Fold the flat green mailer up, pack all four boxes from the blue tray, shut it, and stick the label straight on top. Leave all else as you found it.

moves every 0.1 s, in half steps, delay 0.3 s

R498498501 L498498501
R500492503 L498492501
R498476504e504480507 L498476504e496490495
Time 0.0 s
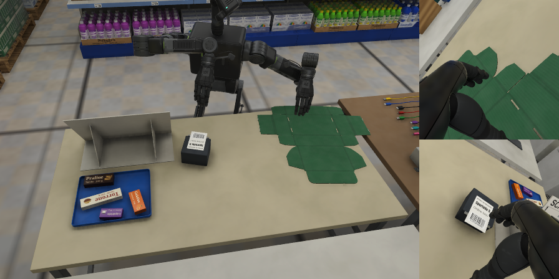C545 R502713530500600500480500402096t515488623i521606624m504606625r487607622l472604602e428669565 L614733543500600500520500598096t515512623i521394624m504394625r487393622l472396602e639740616

R498458504497500500500e503462513 L498458504497500500500e495476494
R498444504e504450517 L498444504e496462493
R498446504e505454515 L498446504e501456492
R498448501e506454513 L500448500e502454493
R497460500e505460512 L499458498e499460498
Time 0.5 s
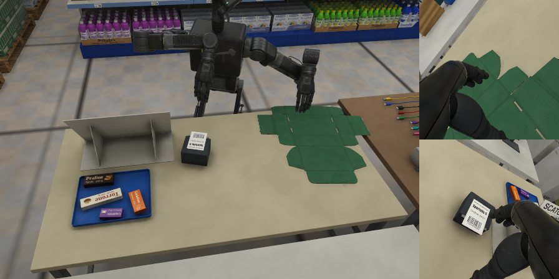C545 R503705531500600499480499402096t515488623i521606624m504606625r487607622l472604602e429663568 L614725543500600499520501598096t515512623i521394624m504394625r487393622l472396602e639735614

R497462500e505458512 L497458500e497460500
R497460500e505456512 L497458500e497460500
R497464500502500499500e505462509 L497464500e496464501
R497478497e504470505 L497476500502500499500e493474504
Re503486500 Le493488501
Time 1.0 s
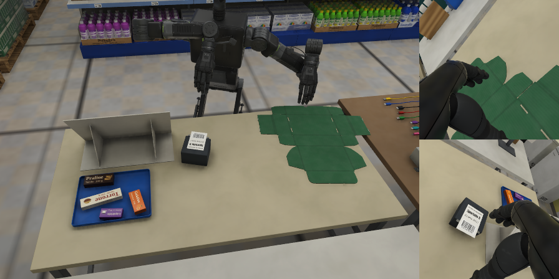C545 R503693531500600499480499402096t515488623i521606624m504606625r487607622l472604602e429651571 L614713543500600499520501598096t515512623i521394624m504394625r487393622l472396602e639723613

hold
hold
R498496501
hold
B499501502
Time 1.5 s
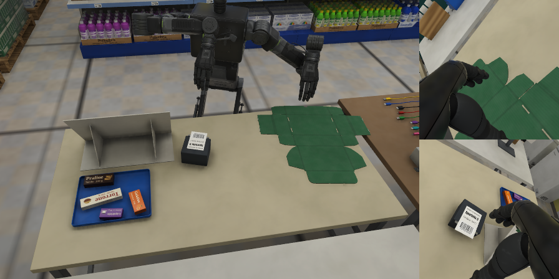C545 R503691530500600500480500402096t515488623i521606624m504606625r487607622l472604602e429648572 L614711543500600500520500598096t515512623i521394624m504394625r487393622l472396602e638720613

B496508509
B491519520
B485531533
L511502504500500503500 B479541545
B475548554
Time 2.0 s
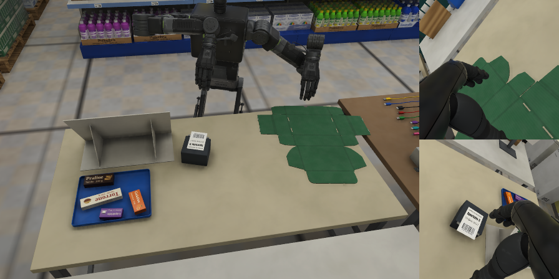C545 R508691530501600500483500401096t515488623i521606624m504606625r487607622l472604602e435648571 L619710546501600500517500599096t515512623i521394624m504394625r487393622l472396602e642720618

B473552558
B472554560
B473552558
B475547553
B479540545
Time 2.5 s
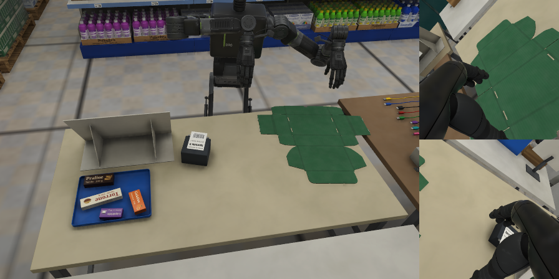C545 R558691541500600500502500400096t515488623i521606624m504606625r487607622l472604602e477648565 L663711577500600500498500600096t515512623i521394624m504394625r487393622l472396602e671720652

L492494499 B484531535
B490520522
B496509510
hold
hold
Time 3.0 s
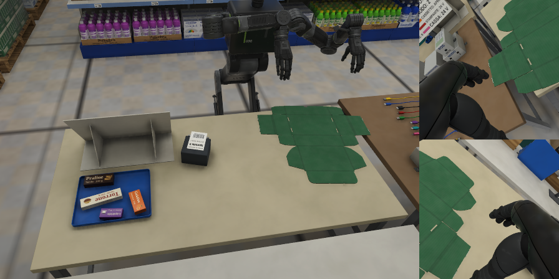C545 R592690556500600500517500402096t515488623i521606624m504606625r487607622l472604602e508648567 L691711608499600499483500598096t515512623i521394624m504394625r487393622l472396602e688720682

hold
hold
hold
hold
hold
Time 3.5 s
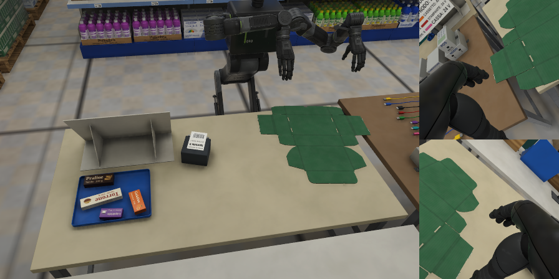C545 R592691555500600500518500402096t515488623i521606624m504606625r487607622l472604602e509648567 L691711607500600500483500598096t515512623i521394624m504394625r487393622l472396602e688720682

hold
hold
hold
Lt505497501i500497499m500499500
Lt534476501i501487494m500492499r500497499
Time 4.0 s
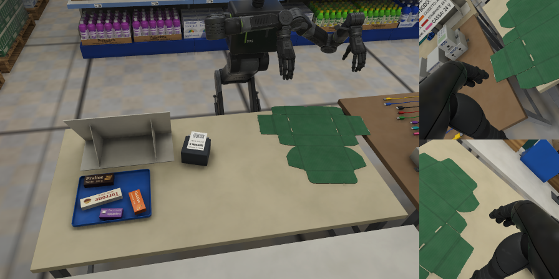C545 R593691555500600500518500402096t515488623i521606624m504606625r487607622l472604602e509648567 L691711607500600500482500598096t515512623i521394624m504394625r487393622l472396602e688720682

Lt557446489i503478488m500478495r499488496l498496497
Lt552421469i505469477m500465486r497476488l494493495
Lt514413454i504475480m500469484r496473484l491487489
Lt484435462m501481487r497481487l491485486
Li501494494m501490491r498490492l494489489
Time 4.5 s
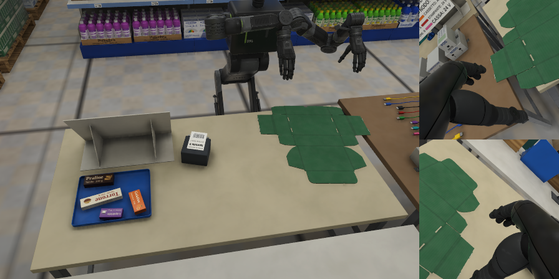C545 R593691555500600500518500402096t515488623i521606624m504606625r487607622l472604602e509648567 L692711608500600500482500598076t574462613i524373613m504371620r486380617l470394601e688720682

Lt488489493i501497496m500493493r499492492
Lt493496498i501497496l498496495
Rt505503501i500503499 Lt496498500l498495494
Rt534524502i501513494m500508499r500503499 Li500500499
Rt557554489i503522488m500522494r499512496l498504497 Lt499499500
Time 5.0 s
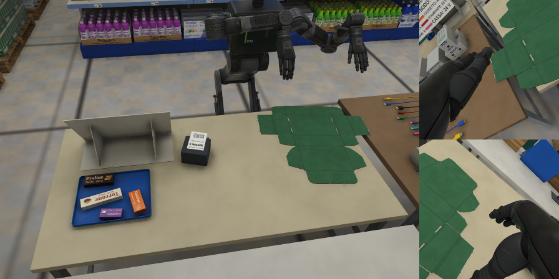C545 R593691555500600500518500402096t515488623i521606624m504606625r487607622l472604602e509648567 L692711608500600500482500598031t558398575i527357598m504347603r483356599l462382591e688720682

Rt552579469i505531477m500535486r497525488l494507495
Rt514587454m500531484r496527484l491513489 Lt501500499
Rt484565462m501521486r497519487l491515486
Rm501512489r498510492l494511489 Lt500500499
Rt488511493i501505495r499508492 Lt499500500
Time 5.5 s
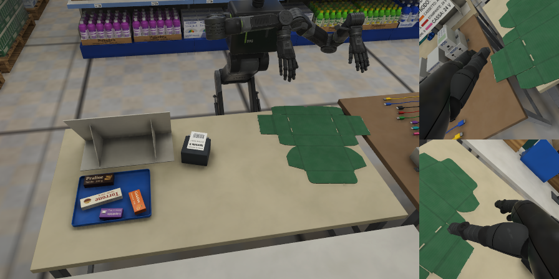C545 R593691555500600500518500402055t580568595i525635606m504641613r485631611l467609599e509648567 L692711608500600500482500598029t556396574i527357597m504347602r483356598l460379588e688720682

Rt493504498l498504495
Rl498505494
Ri500503496r500501498 L497500497
L497502490500502503500
L499506483501504507500e500506484
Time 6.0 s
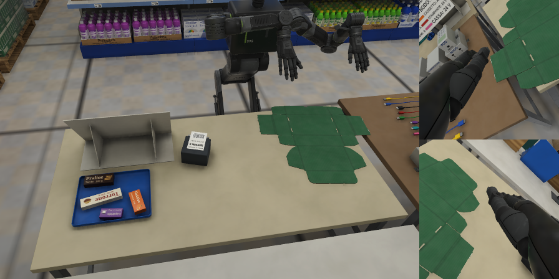C545 R593691555500600500518500402029t556603575i527642600m505653602r483644598l461619590e509648567 L692711608500600500482500598029t555396574i527357597m504347602r483356598l460379588e688720682

Ri501504495 L499508474501506507500e499508474
Ri501504495 L495512467502506509500e501508470
L495514460502508509500e503506466
L495518454503510510500l501500500e503508461
Ri500502497 L493520448505510512500l501500500e502506456
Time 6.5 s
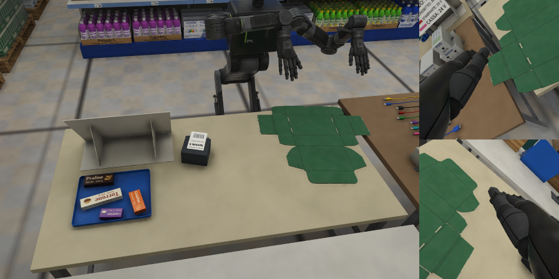C545 R593691555500600500518500402029t555604575i527643598m505653602r483645597l460621588e509648567 L691713602494600501486498599029t555396574i527357597m504347602r483356598l460379587e689721678

L488522442505512512500e501504452
L486522438503514510500l499500500e500502448
Ri500502498 L485522434506514510500l499497496e502498443
L484522432508514509500e502494441
Ri500502497 L481522432508514506500e501490439
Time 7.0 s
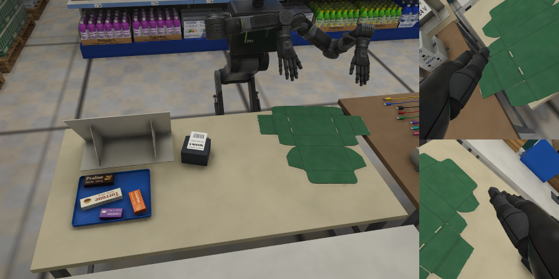C545 R593691555500600500518500402029t555604575i527643598m505653602r483645597l460621588e509648567 L689719588484599507497493600029t555396574i527357597m504347602r483355598l461380589e690722665

L480524430508514503500e501486439
Ri500499500 L483522433508512501500e502480441
Ri500499501l501500500 L485520436512512498500e502474441
Rl501500500 L488516442512510495500e502470443
L493514446510510494500e500466448
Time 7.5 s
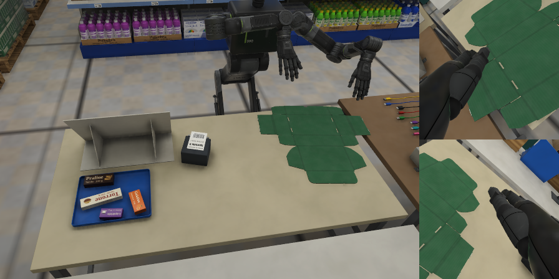C545 R593691555500600500518500402030t555604575i527645595m505653602r483645597l460621587e509648567 L686726570480596518511484598029t555396574i527357597m504347602r483355598l461379588e691718649

Rl499500500 L498512452511508491500e501464452
Rl499503496 L505508456509506489500e502462456
L510506462510504487500e502460462
L515502469510502487500e500460466
L518498474508502488500e501460470
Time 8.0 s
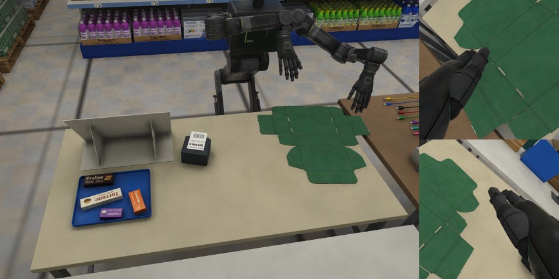C545 R593691555500600500518500402030t555604575i527644596m505653602r483645597l461620589e509648567 L685730557488594531517471594029t555396574i527357597m504347602r483355598l461379588e691709635

L522498479507500486500e500464476
L524494485507500486500e500466479
L522492489505500488500e500470482
L522492492504498489500e500476487
L519492494503498492500e499480490
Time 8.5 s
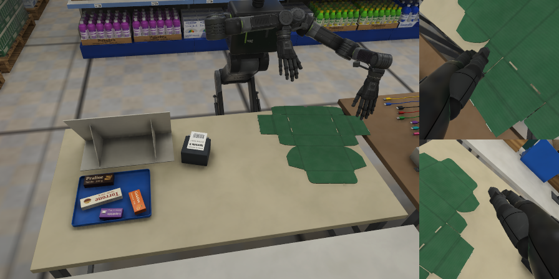C545 R593691555500600500518500402030t555604575i527644596m505653602r483645597l461621588e509648567 L692730550499592539515461591029t555396574i527357597m504347602r483355598l461379588e691698627

L513492497502498493500e500484494
L506494498
hold
hold
L497496503
